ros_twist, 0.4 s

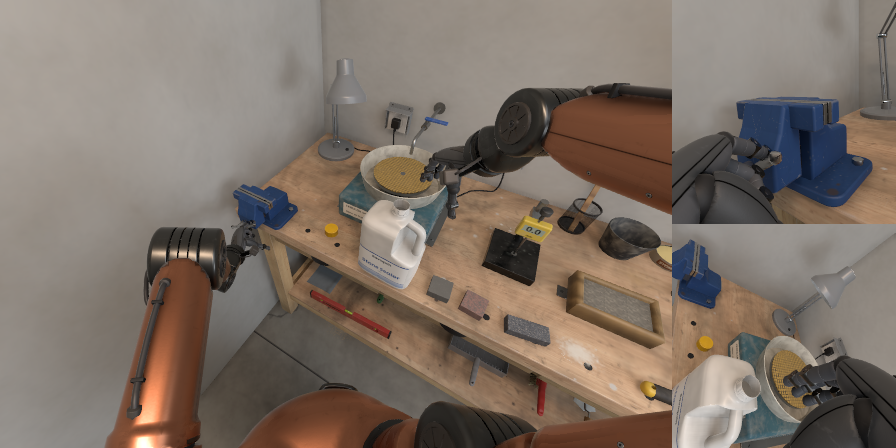R 383 -283 410, 0 0 -100, 100 0 0, 81, tips 13 -10 103, 18 89 104, 3 90 105, -11 90 102. L 671 82 63, 43 -66 -61, -90 -32 -29, 62, tips 13 11 103, 13 -92 102, 5 -37 62, -9 -34 55. Camera 57 -19 746, 65 -16 -74, -23 -97 0

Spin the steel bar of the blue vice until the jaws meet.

right_twist: {linear: {x: 0.001, y: 0.001, z: 0.001}, angular: {x: 0.00, y: 0.00, z: 0.00}}
right_gripper: {position: 0.081}
right_thumb: {thumb_x: 0.000, thumb_y: 0.000, thumb_z: 0.000}
right_index: {index_x: 0.000, index_y: 0.000, index_z: 0.000}
right_middle: {middle_x: 0.000, middle_y: 0.000, middle_z: 0.000}
right_ring: {ring_x: 0.000, ring_y: 0.000, ring_z: 0.000}
left_twist: {linear: {x: -0.015, y: -0.013, z: -0.049}, angular: {x: 0.00, y: 0.00, z: 0.00}}
left_gripper: {position: 0.054}
left_thumb: {thumb_x: 0.000, thumb_y: 0.000, thumb_z: 0.000}
left_index: {index_x: 0.003, index_y: 0.019, index_z: 0.004}
left_middle: {middle_x: 0.000, middle_y: 0.000, middle_z: 0.000}
left_ring: {ring_x: 0.000, ring_y: 0.000, ring_z: 0.000}
